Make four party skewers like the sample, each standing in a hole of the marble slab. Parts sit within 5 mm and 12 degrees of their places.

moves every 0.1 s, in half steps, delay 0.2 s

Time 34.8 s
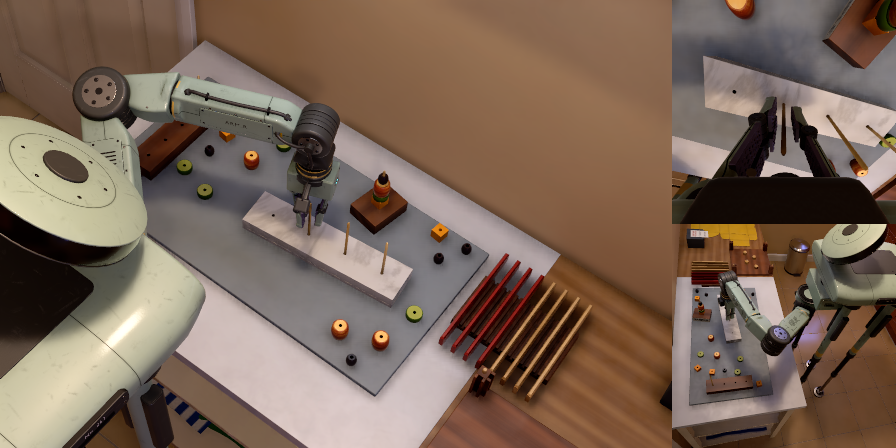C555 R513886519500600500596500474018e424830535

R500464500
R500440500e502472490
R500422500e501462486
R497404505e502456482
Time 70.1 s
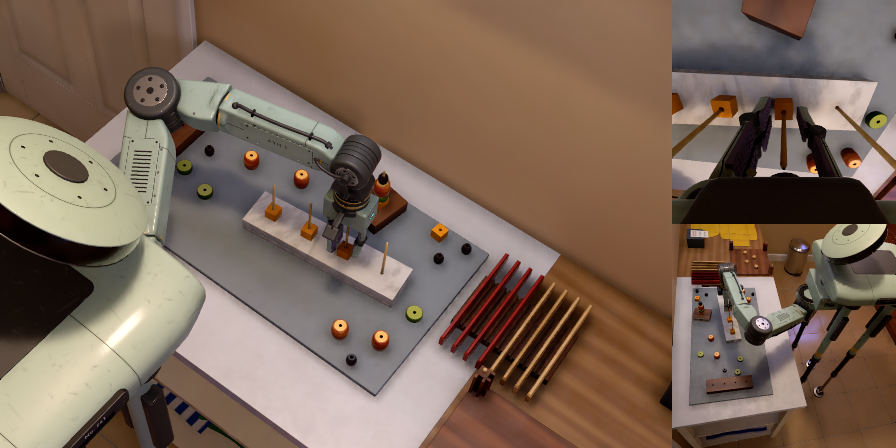C555 R530887507500600500588500452033e445831538

R511400504500502500504e514456482
R544428515500508500500e544472486
R578472528500514502500e573494490
R595516533500516502500e587516495
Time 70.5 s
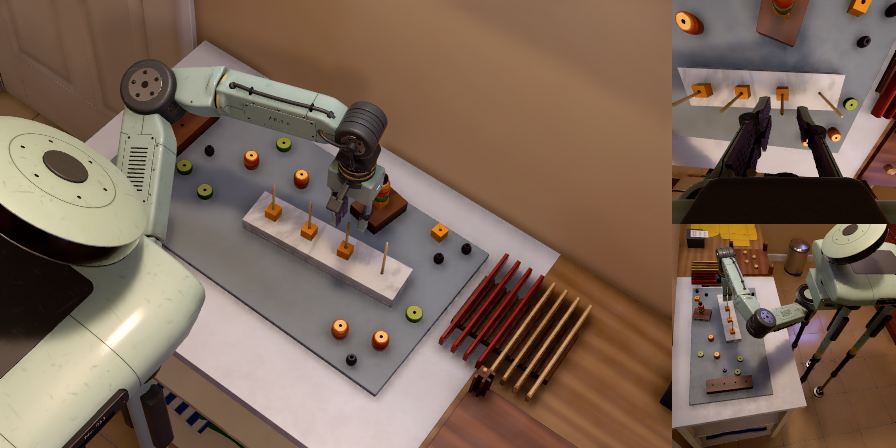C555 R534868509501600500587500450037e448823534

R597546534500516500500e582530496
R592562531500516498500
R588568530502516498500
R588574530502516498500
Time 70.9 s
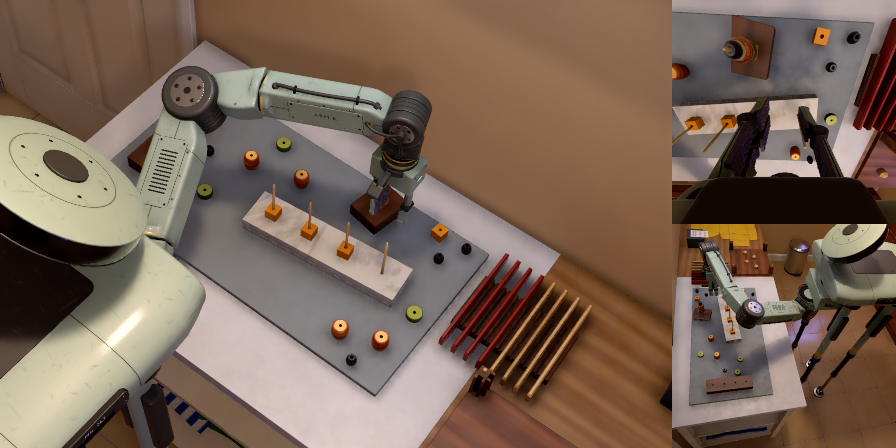C555 R553875516499600499580500440037e466828533

R584576529502514498500
R573570525502512498500e558538483
R555558519502510498500e544528484
R538540514e529522489
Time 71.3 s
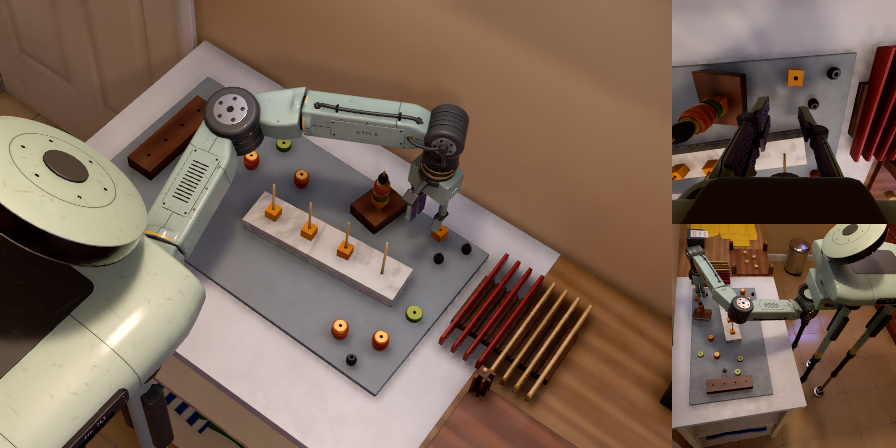C555 R571890522499600499574500432037e482838530

R523526509500504498500e515514495
R511514504
hold
hold
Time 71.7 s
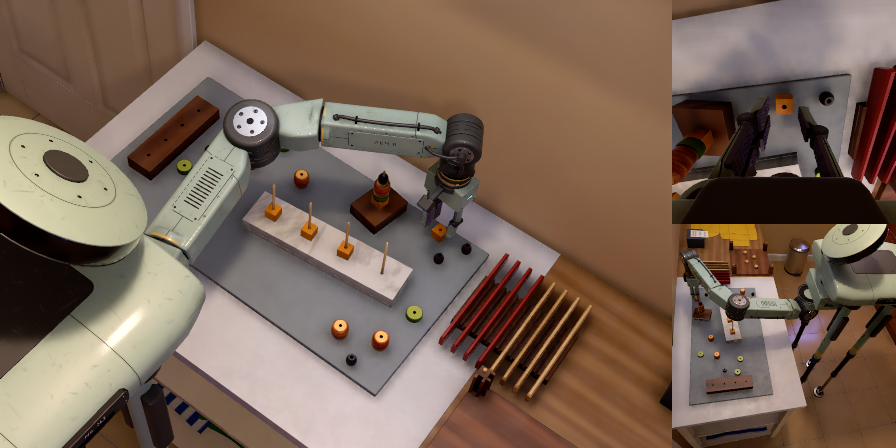C555 R576896524499600499571500430037e487841529

hold
R500518500502502498500
R500536500500504500500
R500538500500504500500
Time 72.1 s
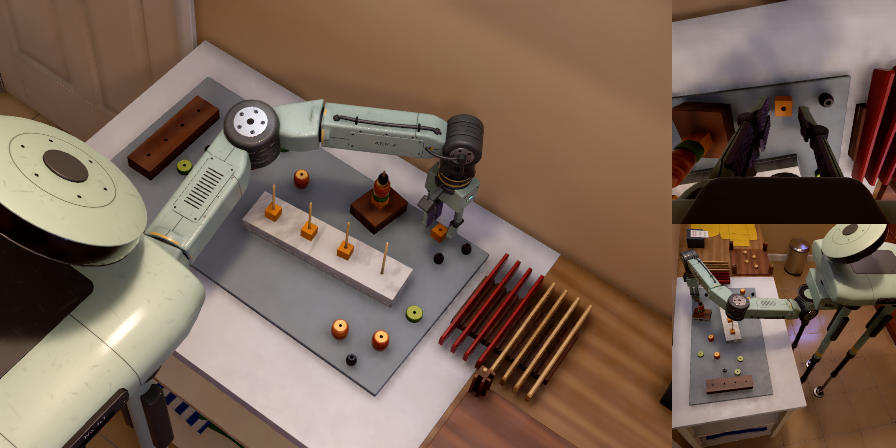C555 R576897524500600500571500429037e486841529

R500526500
hold
hold
R500500500
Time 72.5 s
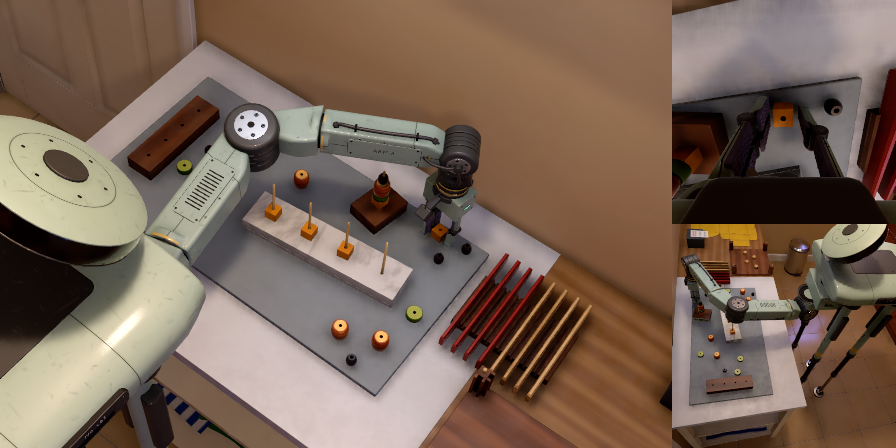C555 R576903524500600500570500428037e486845530

hold
R500500500500500500483
hold
hold
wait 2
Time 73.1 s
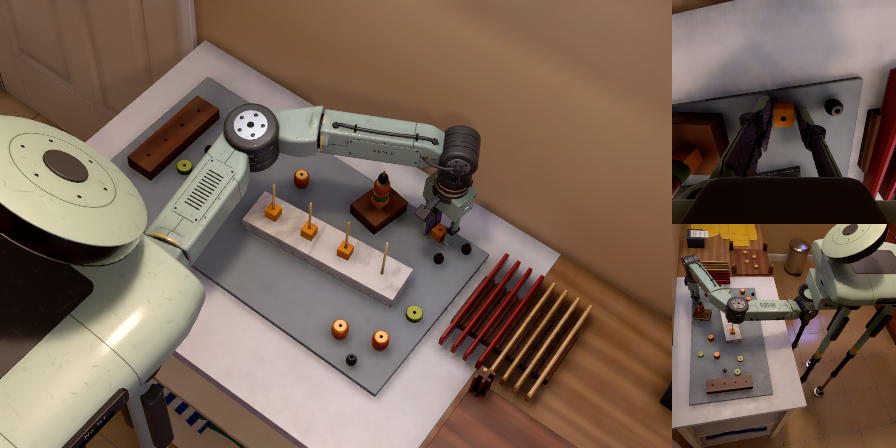C555 R576903524500600500570500428025e486845530

hold
R500498500
R500488500
R498472498
R490450490500496500500e492470498
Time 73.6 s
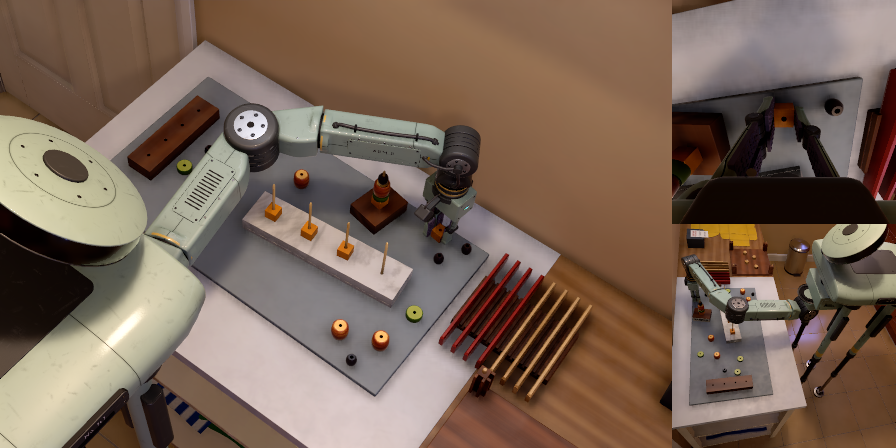C555 R576902524500600500570500428023e486844530

R479432482500494500500e484456499
R465420471500492500500
R454416462500488502500
R448418455498486502500
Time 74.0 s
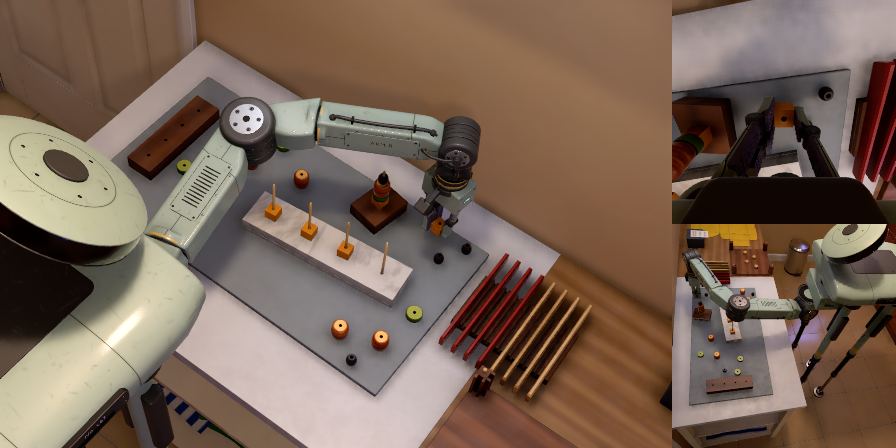C555 R573891521501600501572500430023e482836530

R445422450498486502500e461450500
R439430447500484502500
R438436445500482502500
R441452447498484502500
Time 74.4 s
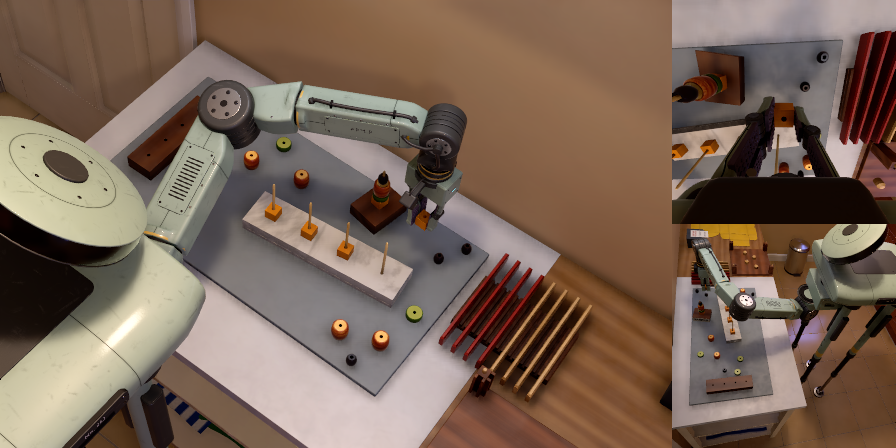C555 R562873511501600501578500438023e473826530

R448466455498486502500e465472499
R464482466498490502500
R478492479498494502500
hold
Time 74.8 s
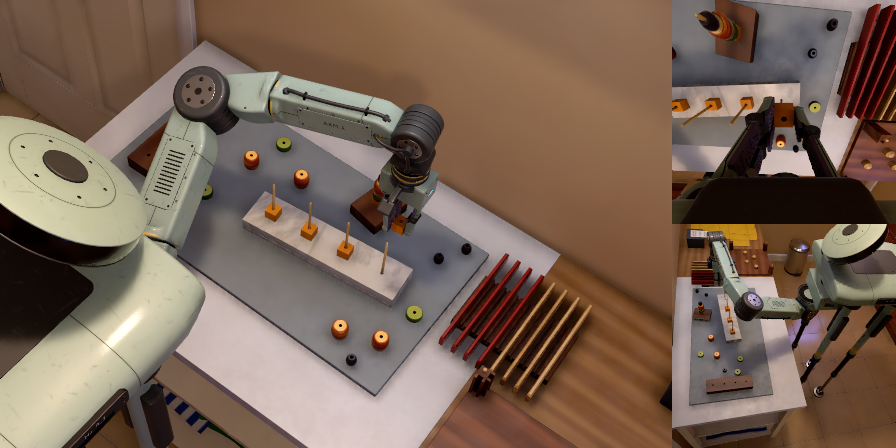C555 R550864501501600501585500447023e466820530

R498500498
hold
R500500500
hold
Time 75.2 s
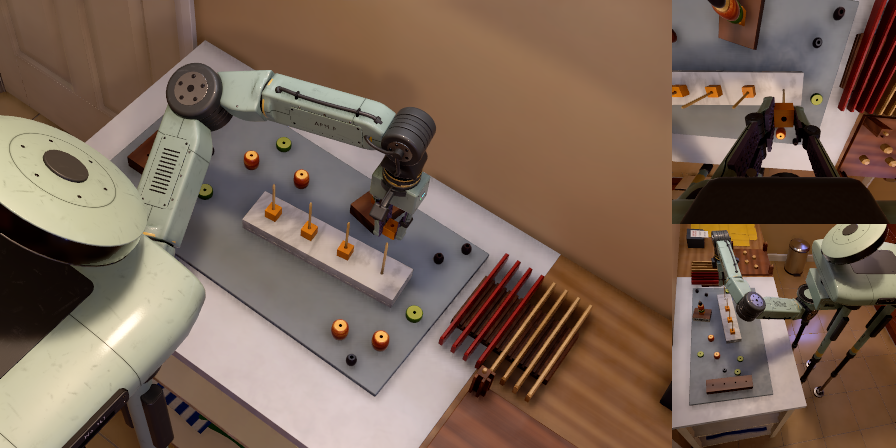C555 R548863499500600500586500449023e466820530

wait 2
R495516495
R492532490
R493536493
R498534498
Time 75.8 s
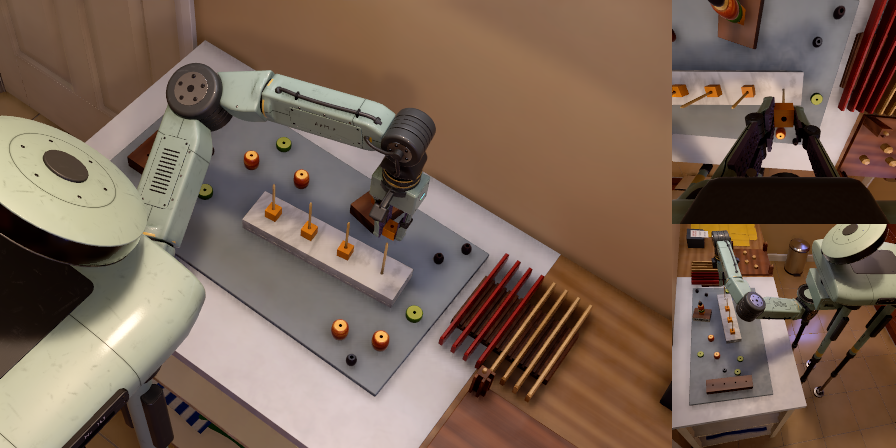C555 R548866498500600500586500449023e465821531

R500546500e499514506
R500564500e498520508
R500578498
R500584500
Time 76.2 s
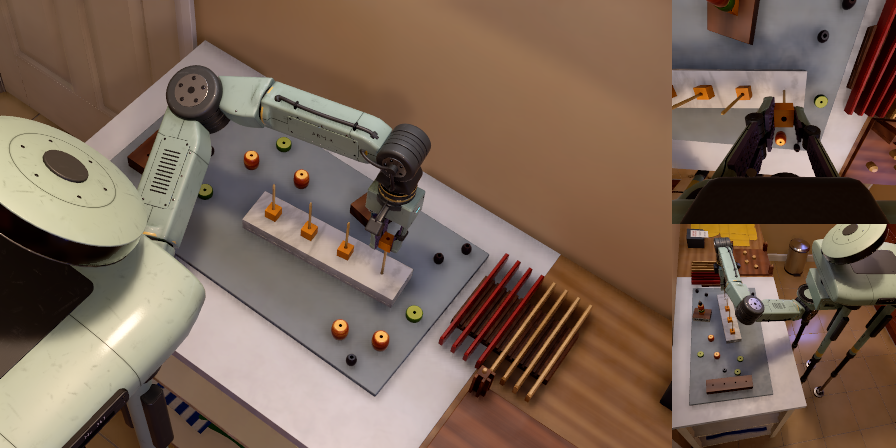C555 R547875497500600500586500449023e465825533

R500574500
R500554500
R500532498
R500516500500500500514e500500500
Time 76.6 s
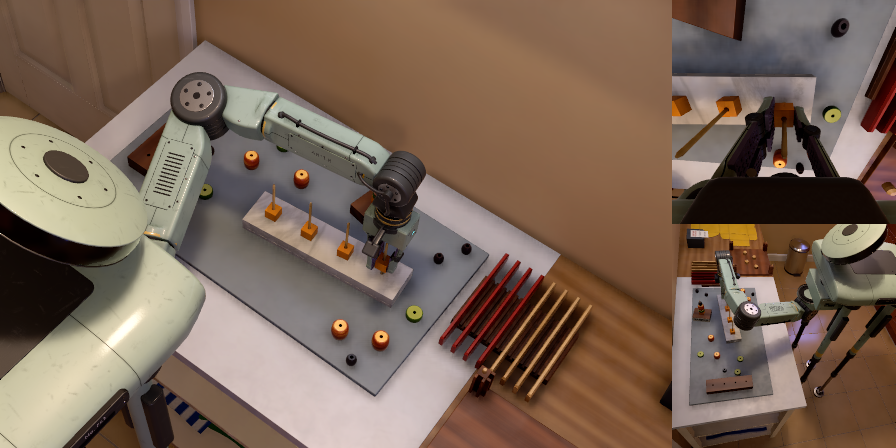C555 R547892497500600500586500449023e465833535

R500506500500500500510
hold
hold
hold
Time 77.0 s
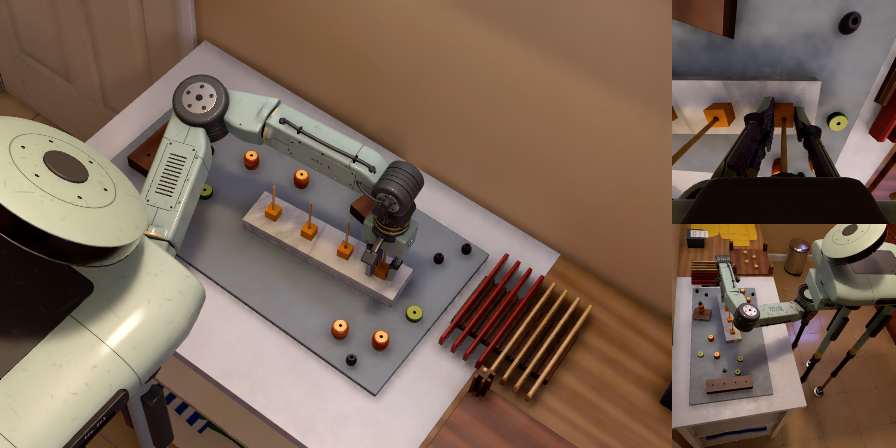C555 R547895497500600500586500449031e465833535

hold
R500484500
R500466500
R500444500
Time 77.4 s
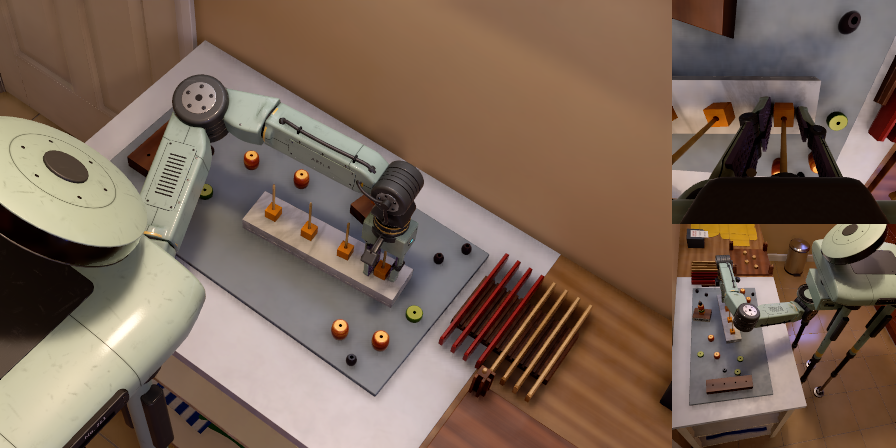C555 R547894497500600500586500449033e465833535

R500426500
R500412500e497458485
R502406498500500500512e500452482
R511412488
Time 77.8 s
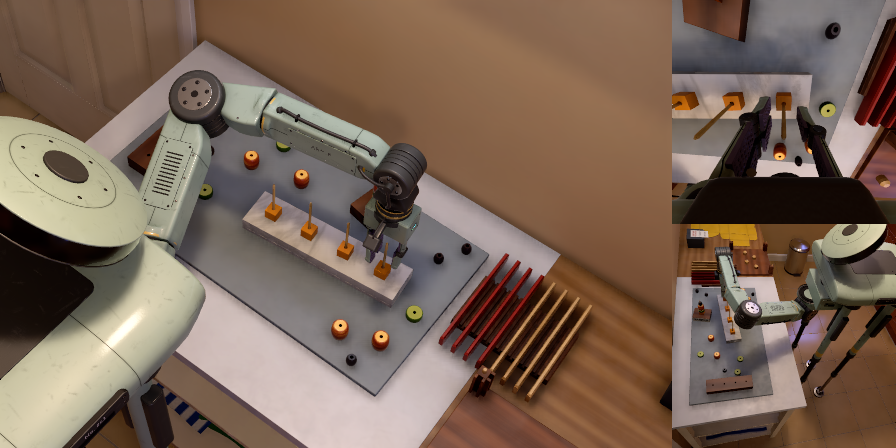C555 R547879497500600500586500449033e465826533

R522430472
R538480454e557502481
R549530440e574532486
R548566442e569542489
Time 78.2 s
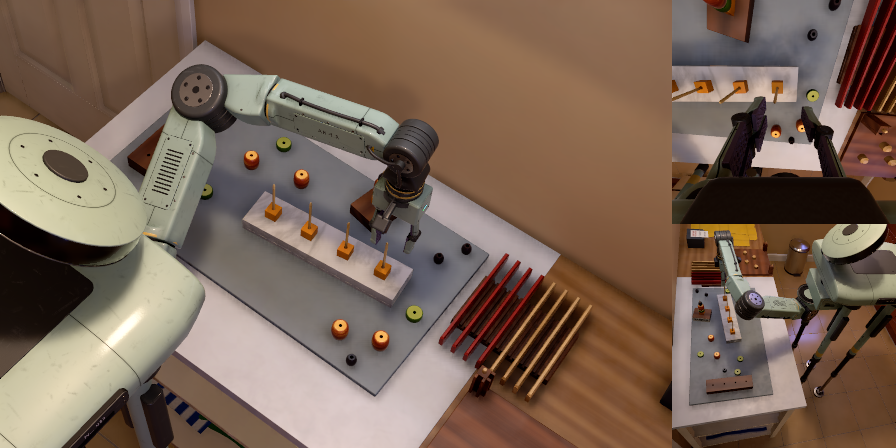C555 R552865492500600500586500449045e471821529

R540578453
R530586463
R522592474
R513584486e516534503
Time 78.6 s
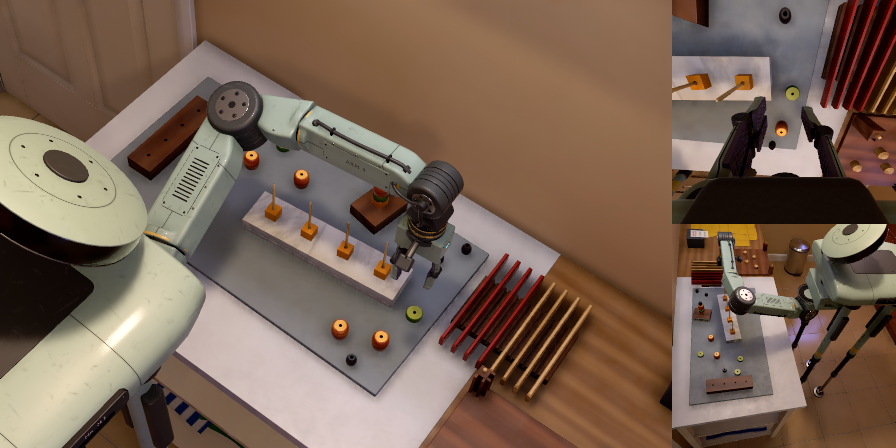C555 R561881481499600500586500449045e484830527

R505570495
R500550498
R498530500
R500512502
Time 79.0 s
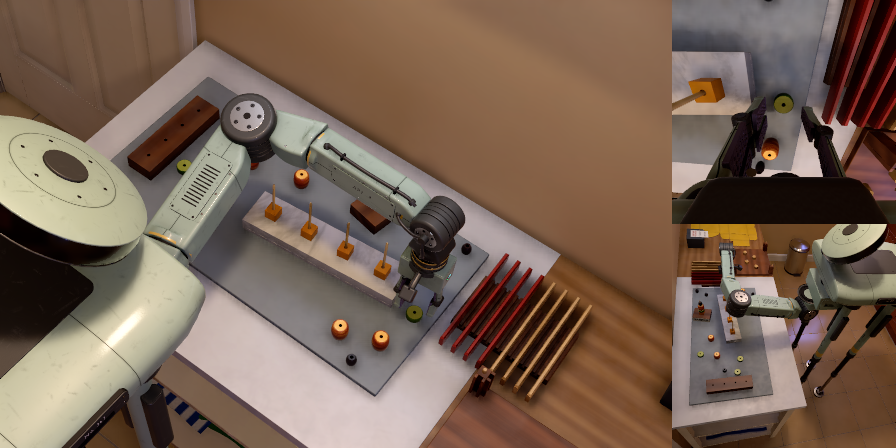C555 R562896479500600500586500449045e486837528

hold
R500500500
hold
R500502500
R500514500
R500526500502500500500
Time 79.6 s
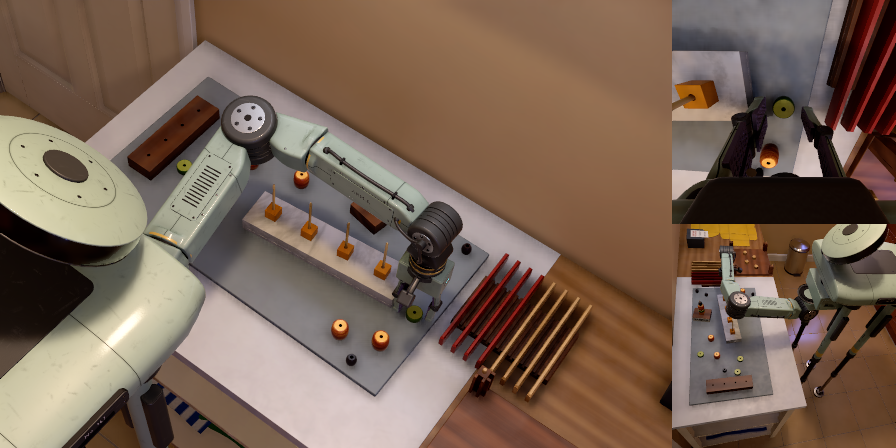C555 R562898479500600500586500449045e486838528

R502526500
R502516500
R500508500
hold
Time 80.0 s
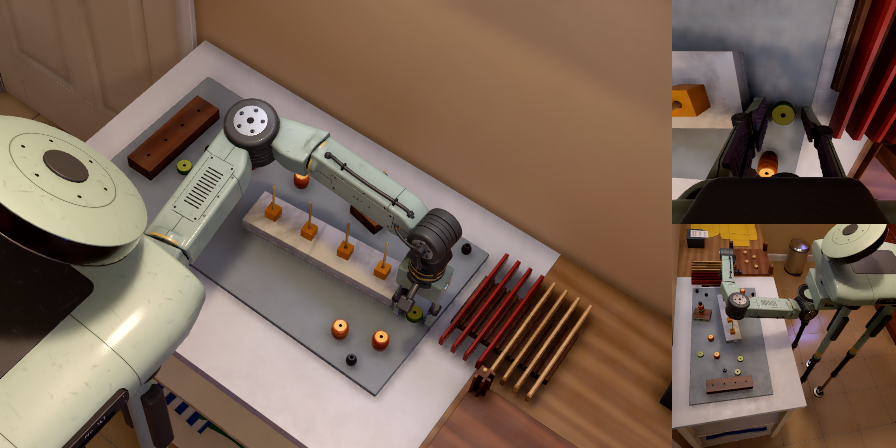C555 R563903479500600501586500449045e487840528

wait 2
R500500502500500500482
hold
R500500500
hold
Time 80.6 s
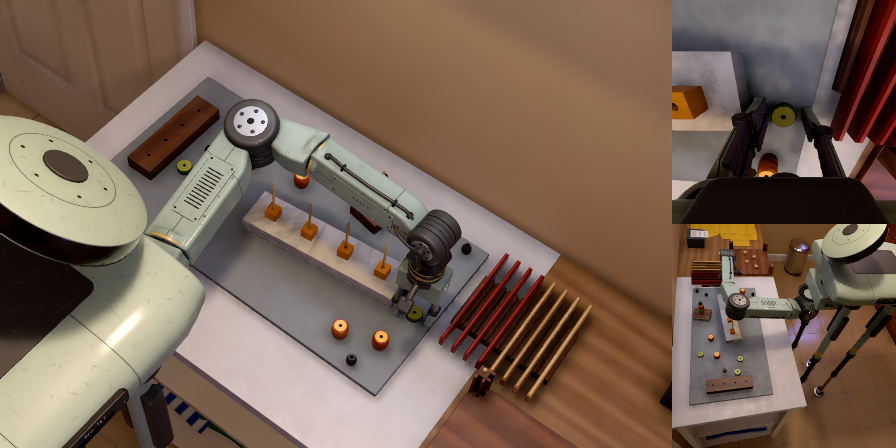C555 R562903480500600500586500449040e487840528

hold
hold
R500494500
R500482500e496488499
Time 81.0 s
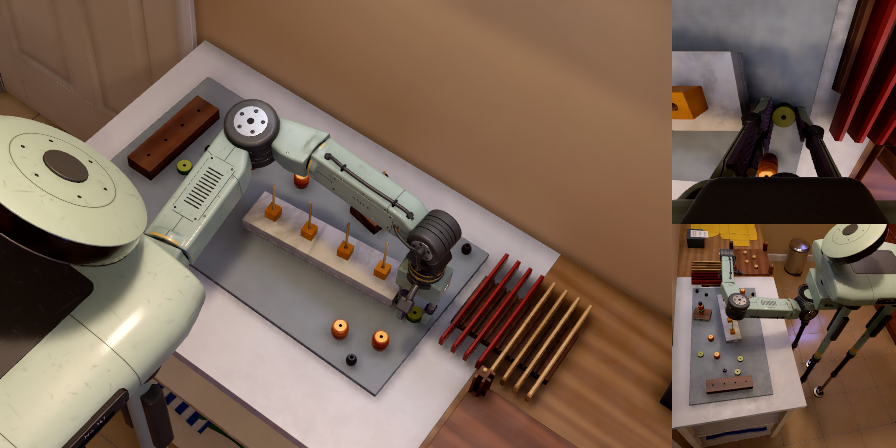C555 R562903479500600500586500449029e487840528

R498464502e495476497
R497444504e493472496
R494424511e484466499
R486416522e475462501
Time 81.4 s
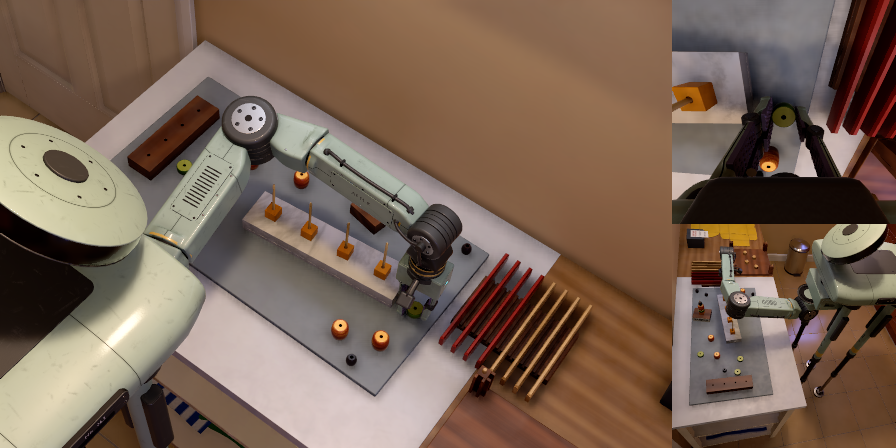C555 R562896480500600500586500449029e486836528

R480412531e467460504
R475414534e464464505
R472418539e462468505
R469422545e458470506
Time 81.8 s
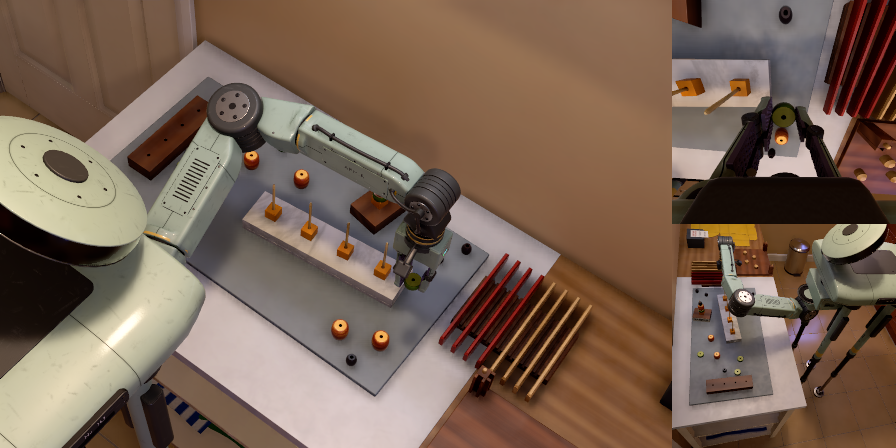C555 R558877486500600500586500449029e479828528

R468430547e458474506
R469442545e462480507
R474462538e468488506
R482482527
